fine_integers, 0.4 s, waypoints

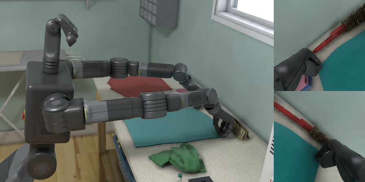R 752 -138 878, 0 0 -100, 100 -1 0, 0, tips 14 42 122, 21 48 125, 5 46 124, -12 47 122, -28 49 110. L 759 119 877, 0 0 -100, -100 0 0, 0, tips 15 -47 121, 17 -54 125, 3 -43 123, -13 -47 122, -27 -49 110. Base. Camera -1 -1268 1638, 27 87 -40, 96 -28 3
75213,-13793,87757,-22259,-22131,-52,0,1433,4242,12211,2131,4763,12479,541,4583,12423,-1249,4731,12206,-2756,4943,10960,75923,11918,87747,22172,-22247,-37,0,1474,-4673,12068,1653,-5430,12517,345,-4300,12305,-1254,-4679,12205,-2741,-4906,10962,0,0,0

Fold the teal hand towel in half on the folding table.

75021,-13736,89157,-22399,-22278,-215,0,1820,6577,11087,1866,3145,11739,504,3872,12003,-1246,4809,12199,-2746,4939,10960,75540,12031,89147,22244,-22236,35,0,1876,-6641,11068,1931,-3712,11788,533,-3895,12116,-1253,-4673,12206,-2746,-4967,10959,12,-26,1
